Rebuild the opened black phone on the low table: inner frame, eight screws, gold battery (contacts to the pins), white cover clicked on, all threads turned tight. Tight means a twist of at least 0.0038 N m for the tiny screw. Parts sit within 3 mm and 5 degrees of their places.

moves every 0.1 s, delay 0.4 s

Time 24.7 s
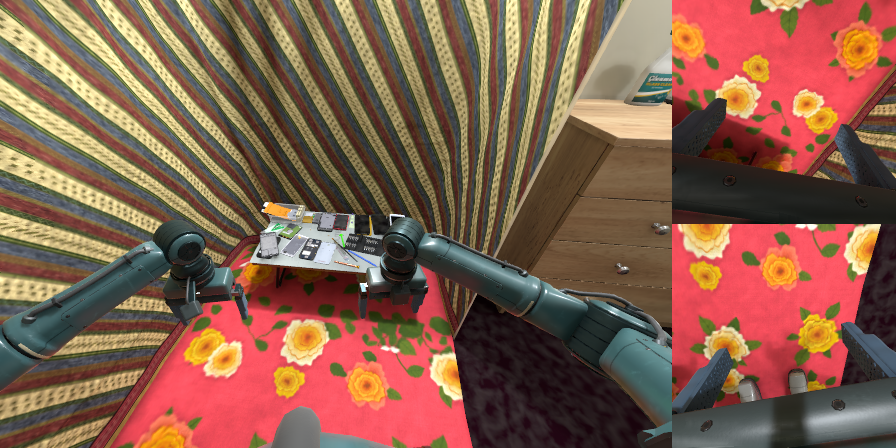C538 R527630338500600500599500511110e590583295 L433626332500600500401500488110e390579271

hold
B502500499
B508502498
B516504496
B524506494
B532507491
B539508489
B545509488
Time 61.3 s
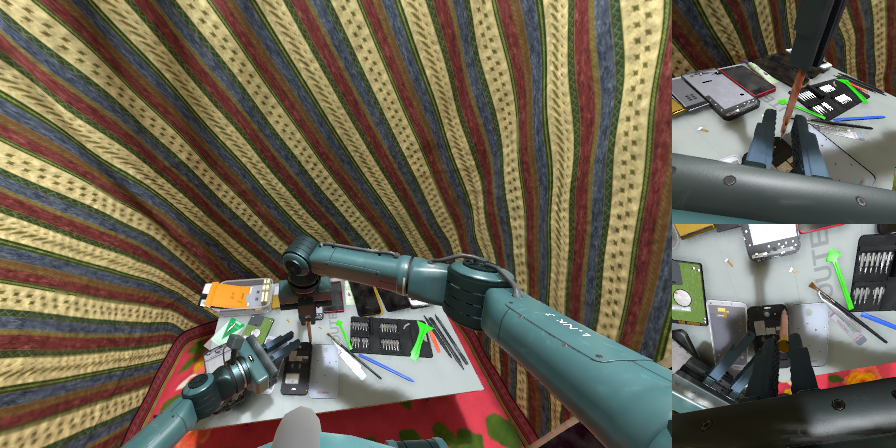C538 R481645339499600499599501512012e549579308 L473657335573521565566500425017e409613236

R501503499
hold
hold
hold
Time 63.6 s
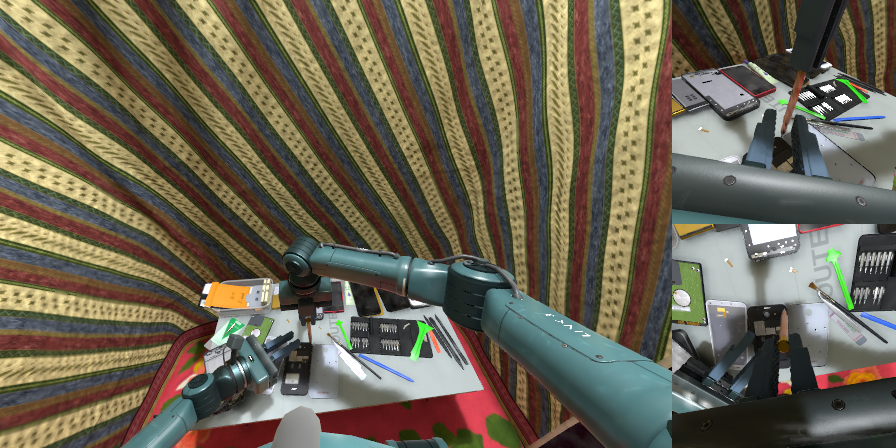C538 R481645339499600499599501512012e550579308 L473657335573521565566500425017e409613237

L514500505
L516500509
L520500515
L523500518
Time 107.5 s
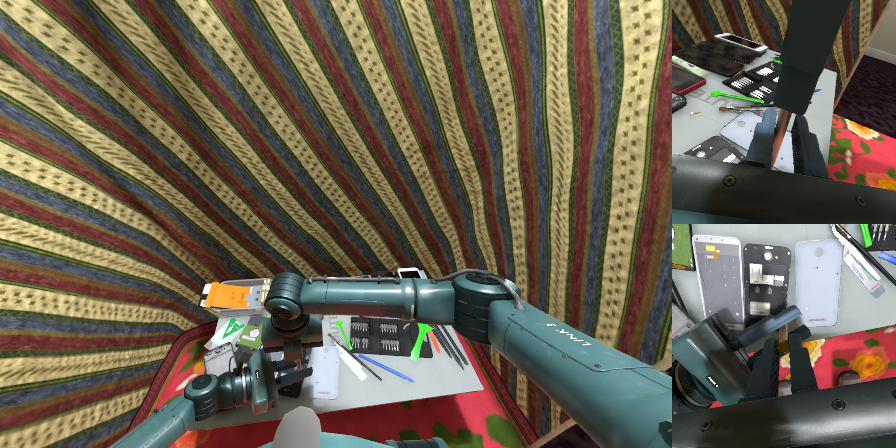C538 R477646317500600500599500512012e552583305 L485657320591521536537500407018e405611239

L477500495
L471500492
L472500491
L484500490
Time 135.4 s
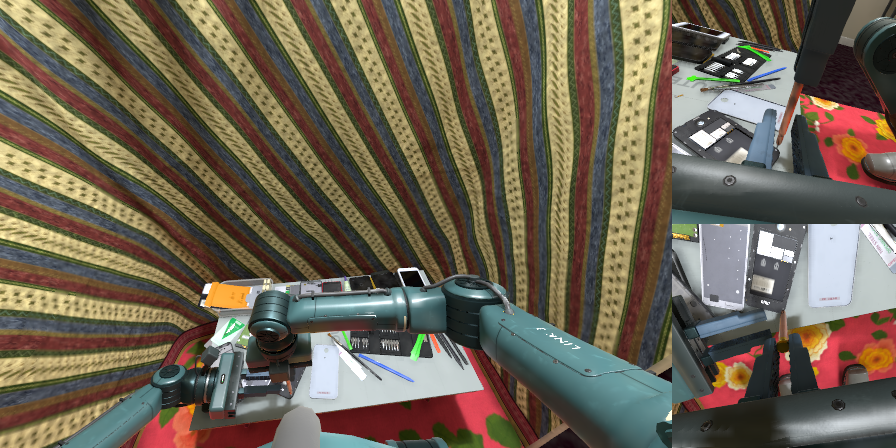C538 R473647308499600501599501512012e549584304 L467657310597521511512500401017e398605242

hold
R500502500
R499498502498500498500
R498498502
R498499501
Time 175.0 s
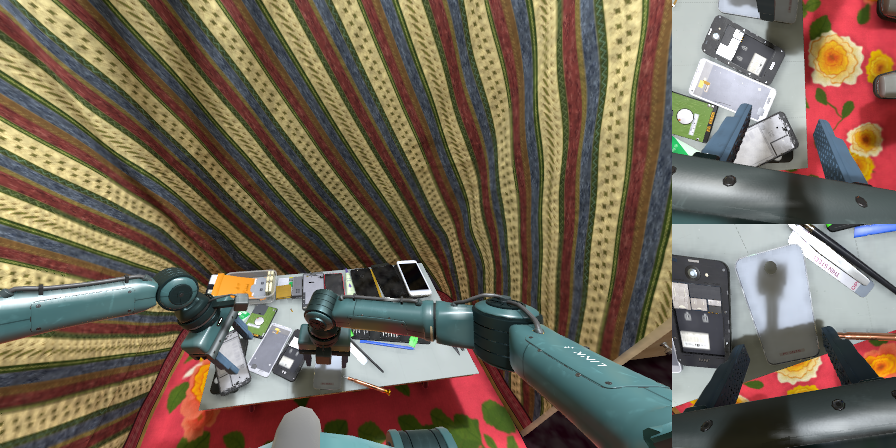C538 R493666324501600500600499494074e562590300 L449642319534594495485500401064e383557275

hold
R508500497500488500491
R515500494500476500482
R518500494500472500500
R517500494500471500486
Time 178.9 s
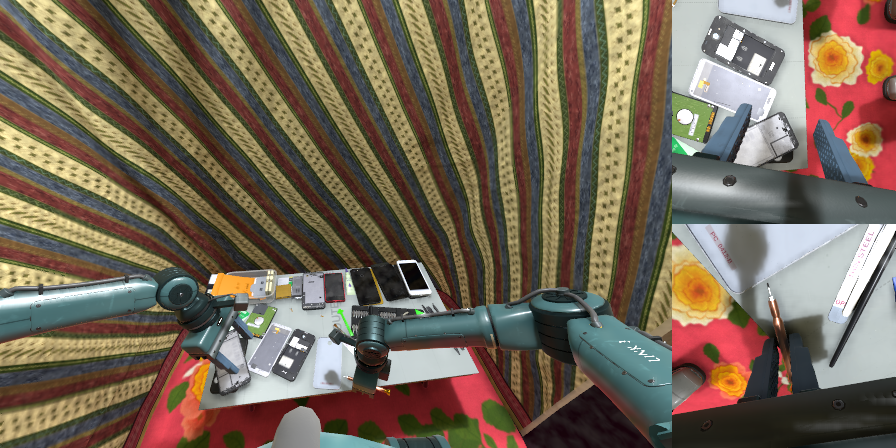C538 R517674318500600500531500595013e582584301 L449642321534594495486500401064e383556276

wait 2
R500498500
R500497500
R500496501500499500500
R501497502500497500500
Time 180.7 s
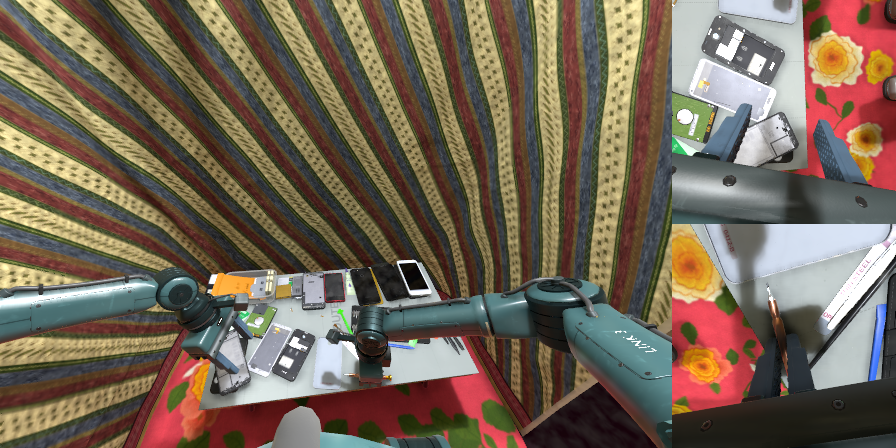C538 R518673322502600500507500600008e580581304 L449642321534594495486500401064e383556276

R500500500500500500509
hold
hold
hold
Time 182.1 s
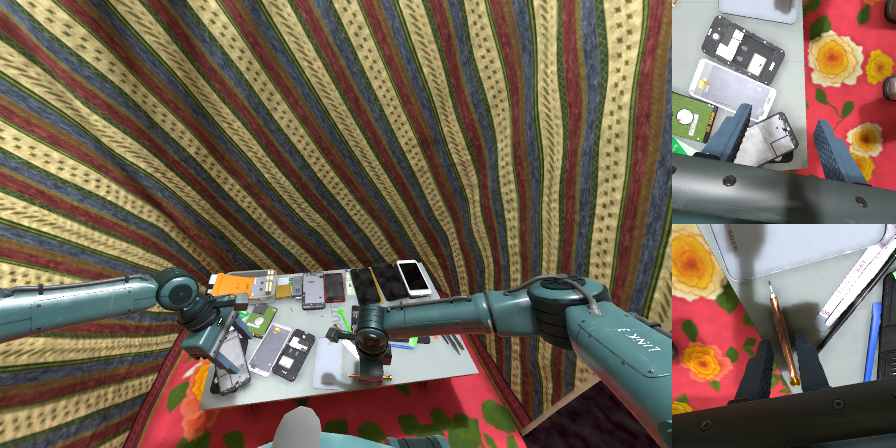C538 R518670322502600500506500600024e581579304 L449642321534594495486500401064e383556276

R483500510501531500500e485506502
R483500510501532500507e484505502
R483500510501532500500
R483501510501532500506
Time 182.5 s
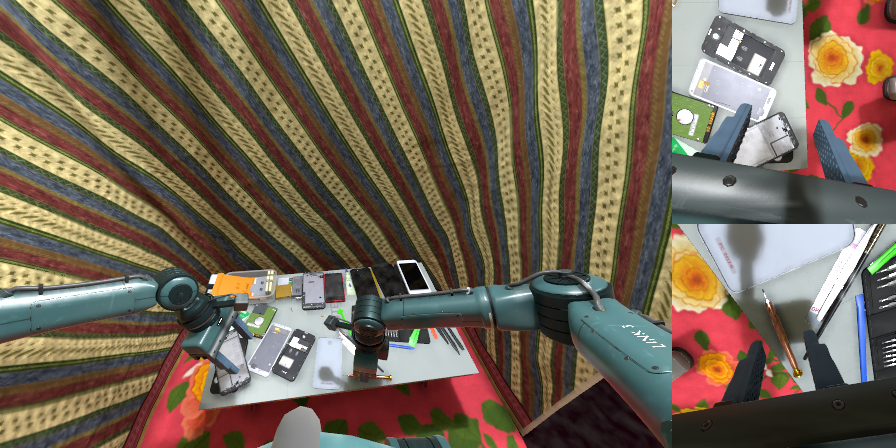C538 R516665324502600500524500597040e581579305 L449642321534594495486500401064e383556276

R483501510501532501500
R483500510501532501507
R483500510501532500500
R483500510500532500507e480504501
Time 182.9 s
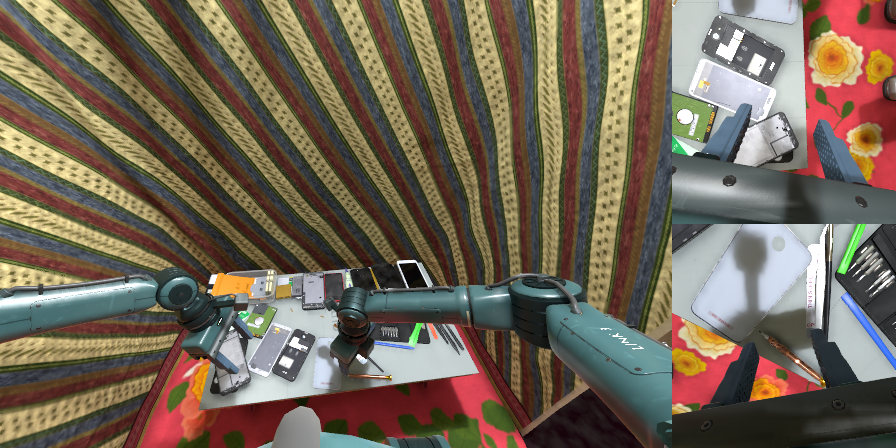C538 R509665327502600499568499574054e574581304 L449642321534594495484500401064e383556277

R483500511500533500500
R484500510501530500500
R490500505501518500500
hold
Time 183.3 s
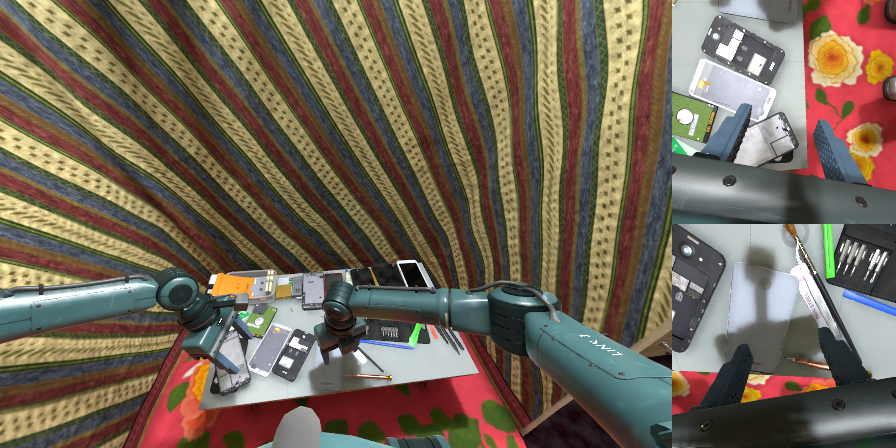C538 R501665331501600500594499534067e566585303 L449642321534594495484500401064e383556277

R500500501
hold
R500502500
R500510500
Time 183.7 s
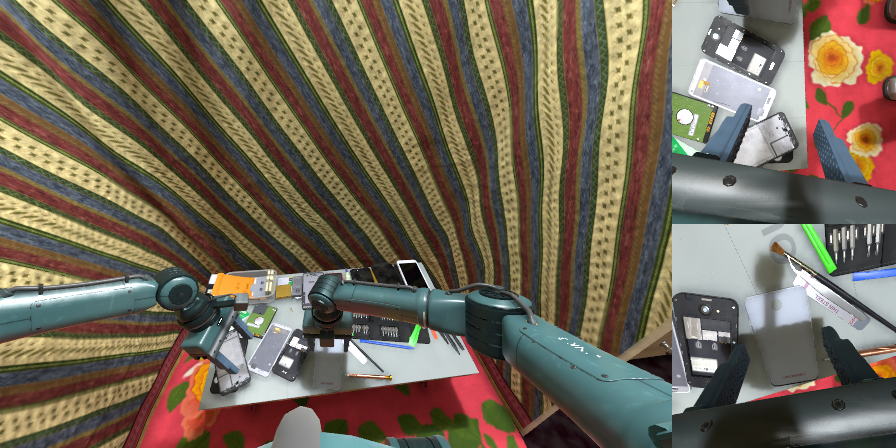C538 R494665336501600500600499495074e558587304 L449642321534594495486500401064e383556276

R500519499
R500518499
R500512500
R500508500
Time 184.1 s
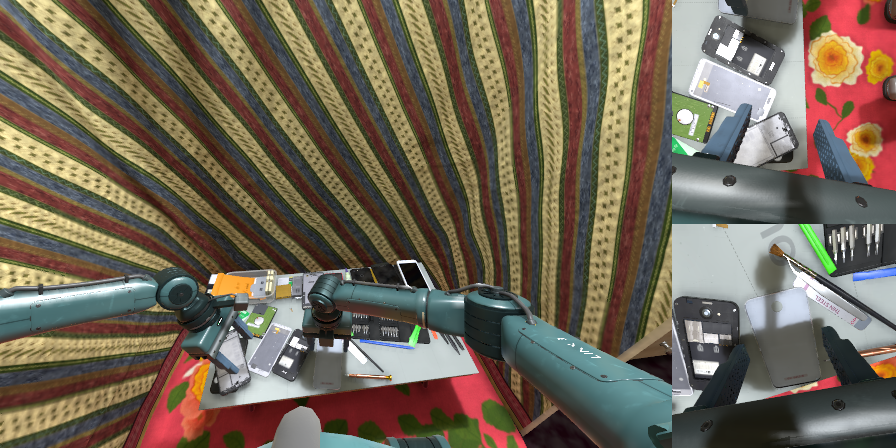C538 R494666336501600500600499494074e558587304 L449642321534594495486500401064e383556276

R500506500
hold
hold
hold
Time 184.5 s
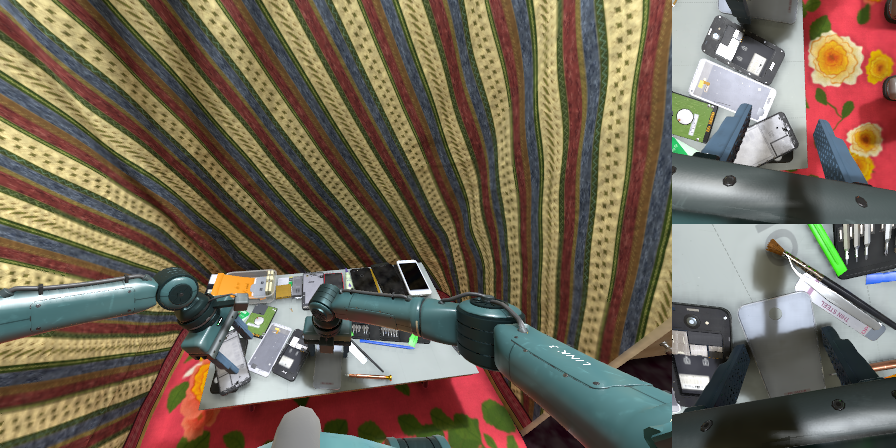C538 R494673336501600500600499494074e555590302 L449642321534594495486500401064e383556276

R500501500500499500497
hold
R500500500500500500500
R501500500500500500497
hold
R500500500500500500497
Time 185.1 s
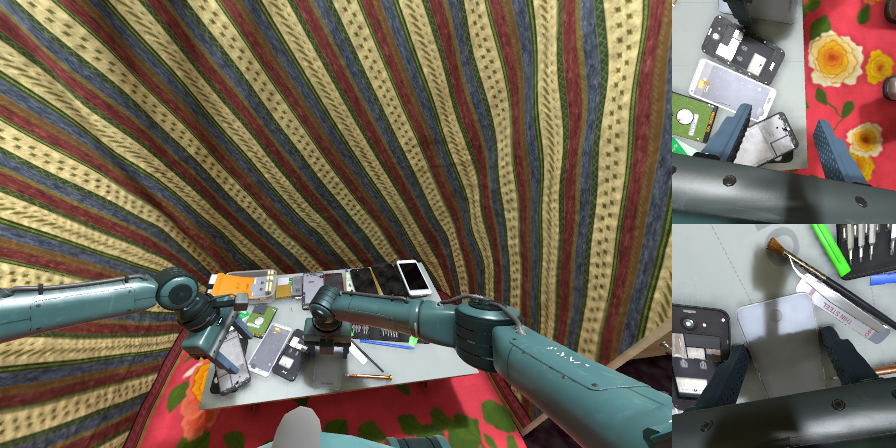C538 R494674336500600500600500495073e555590302 L449642321534594495486500401064e383556276

hold
hold
hold
hold
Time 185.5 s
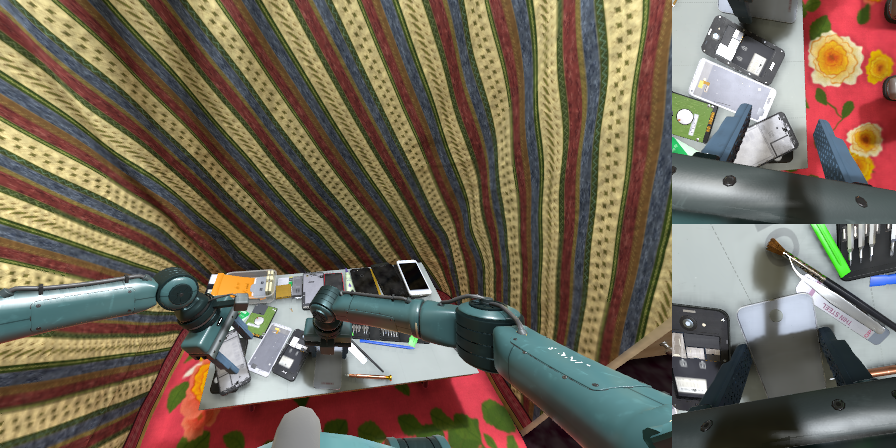C538 R494674336500600500600500495068e555590302 L449642321534594495486500401064e383556276

R500496500
R500490500
R500479501
R499471501e511487509
R500466500e511485510
R500467500e510487508
R500479500e506492505
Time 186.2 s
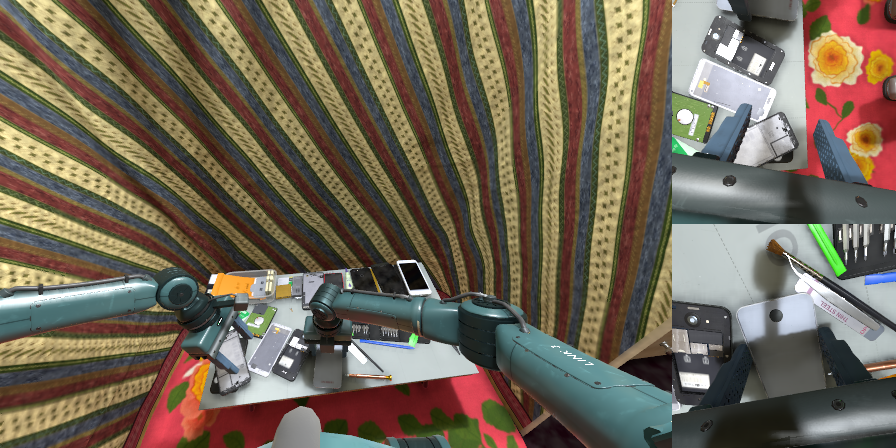C538 R494671336500600500600500495068e556590302 L449642321534594495486500401064e383556276

R500494499
hold
hold
B501500496
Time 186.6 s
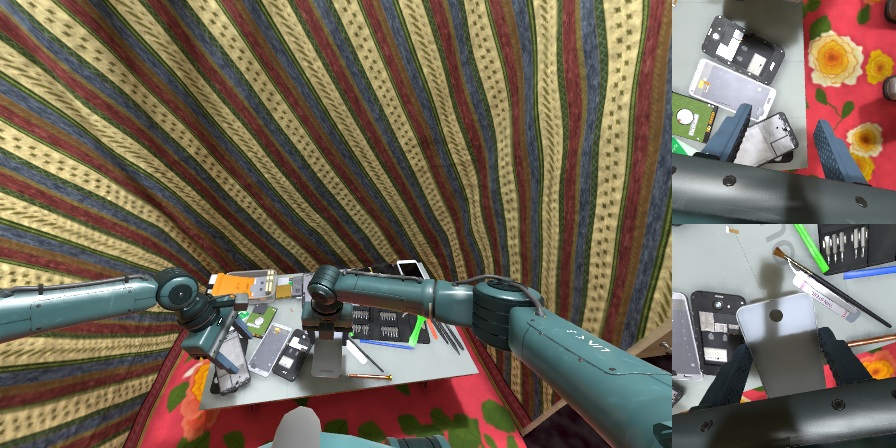C538 R495657335500600501600500494068e561584304 L449642321534594495484500401064e383556277

B502500485
B503501469
B505501454
B507501443
B508501435
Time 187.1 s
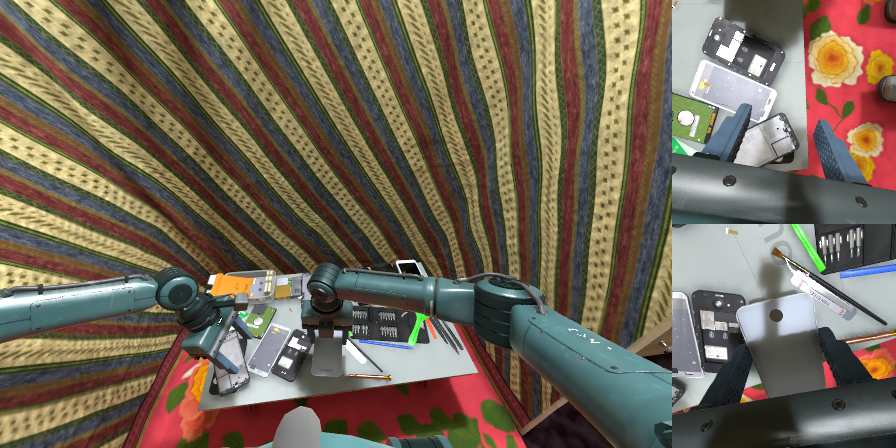C538 R495656336500600500600500494068e561583307 L449642321534594495485500401064e383556276

B508501431
B508501432
B507501438
B506502447
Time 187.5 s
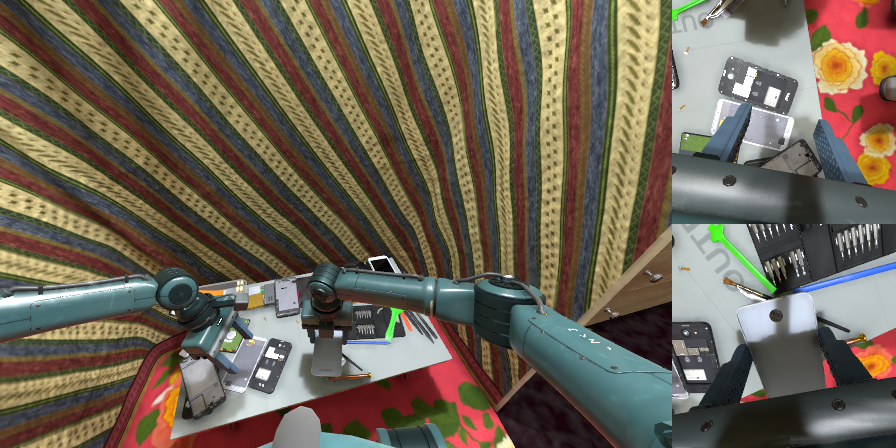C537 R495653337500600500600500491068e559580306 L449638324534594494482500402064e381553278

B505501459
B503501475
B501500491
hold
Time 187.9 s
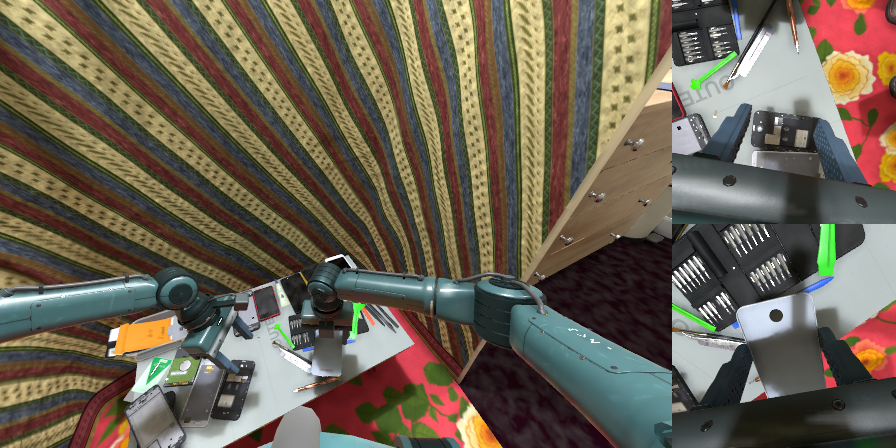C538 R495657335500600500600500493068e560583306 L449642321534594494484500401064e382557275

hold
hold
hold
R499485500500500502500 L481507511499492504500
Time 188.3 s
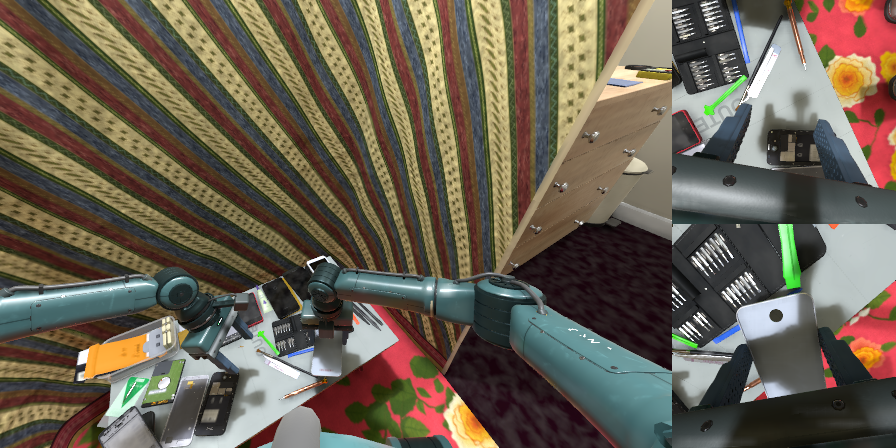C537 R495657334500600500600500496068e563584305 L450642318534594495487500401064e385557273

R498473500500500506500 L462514521498484508500
R496477501500499512500 L455516524498481509500
R494489500499498518500 L455516524498481509500
R493494499499498522500 L454516525498481510500e505501505
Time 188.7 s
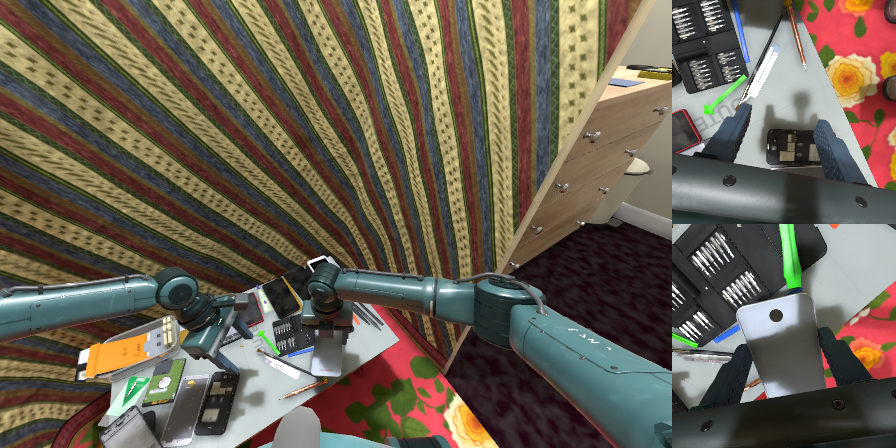C537 R495656334500600500600500496068e563584305 L449643319533594496488500401064e385557273

R492494499499498522500 L456515524498481510500e508501509
R492494500499498522500 L455515525499481510500
R492493500499498522500 L455515524499481509500
R493492499499499523500 L455515523498481509500
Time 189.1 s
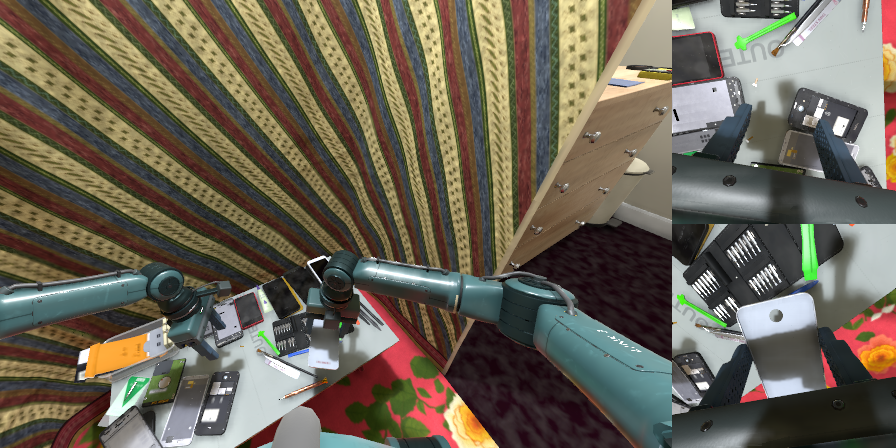C537 R493648334479598499598521498068e572583305 L429650329521598500517496402064e385558273

R493492499499499523500 L459514521498482509500
R494492500500498522500 L474509513499489506500
R494492500500498522500 L491503505
R494491499499498522500 L500500501501500501500
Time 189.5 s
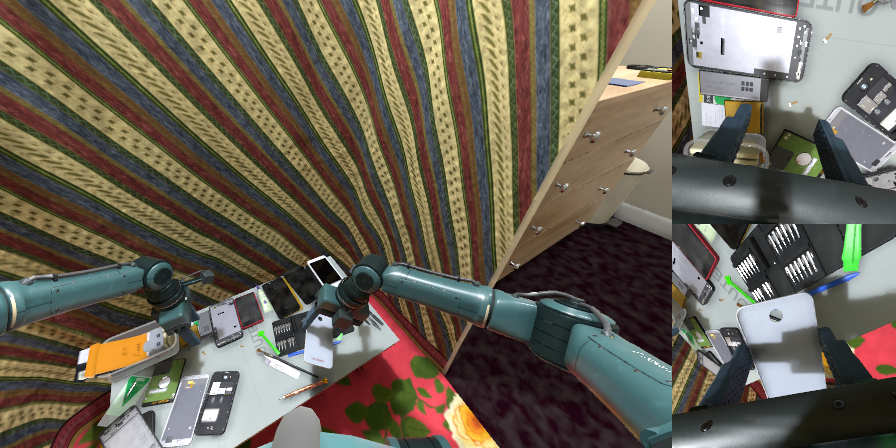C537 R489645334447585496585553500068e582587298 L409656340507600501546498411064e389560277

R495491499499498522500
R495490500500498523500
R495491500500498522500
R496491499500499522500
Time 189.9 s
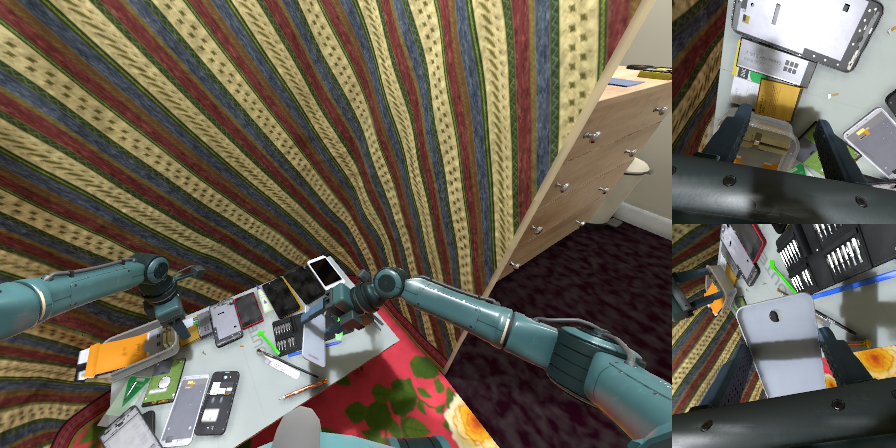C537 R487641334422562494563578501068e587593291 L400659344500600500557499418064e395565281

R496490499499499522500
R496490499499498522500
R497490499500498521500
R498494499500499513500
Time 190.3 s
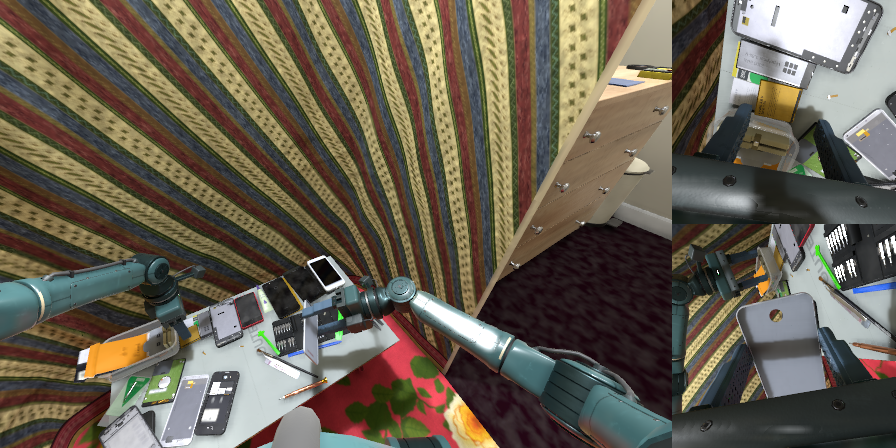C537 R485637334406533491533594501068e585601283 L400659344500600500557500418064e394564281

hold
hold
R500500500500500500500
hold
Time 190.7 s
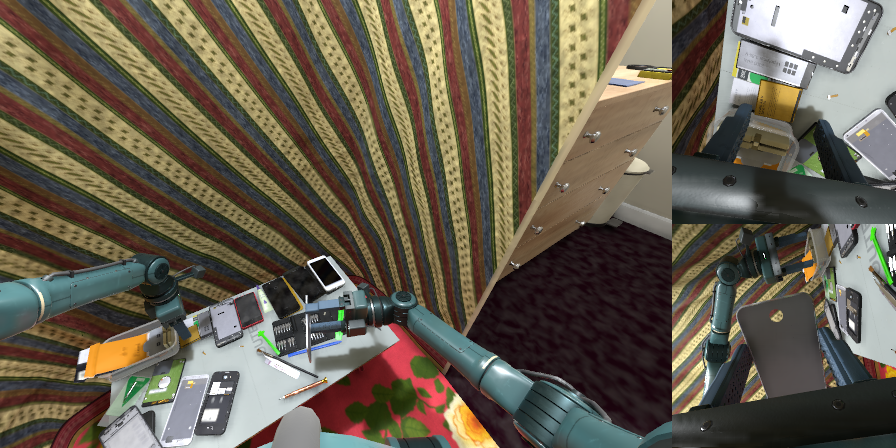C537 R483632333401502488502600500068e576608278 L400659344500600500557500418064e394564281

hold
hold
L499500500
L499500501
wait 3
L498514501500501500500
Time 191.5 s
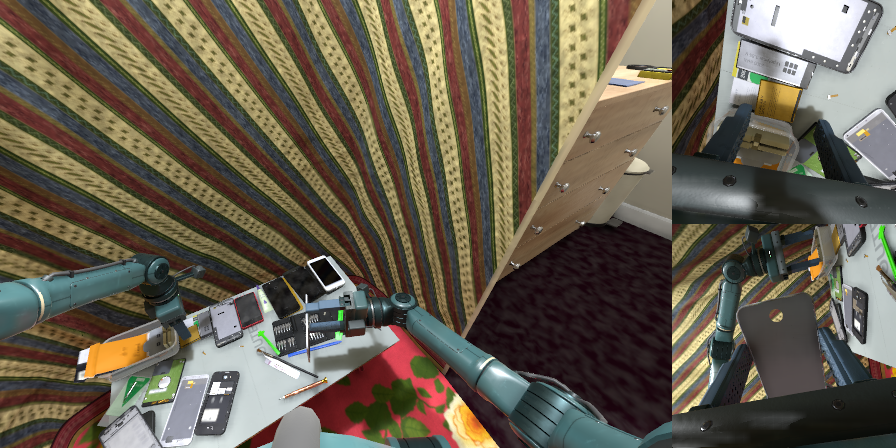C537 R483632333401500488500600500068e574608278 L400659344500600500557500418064e394564281

L496528502
L496529501500501500500
L497521501500501500500
L498515501
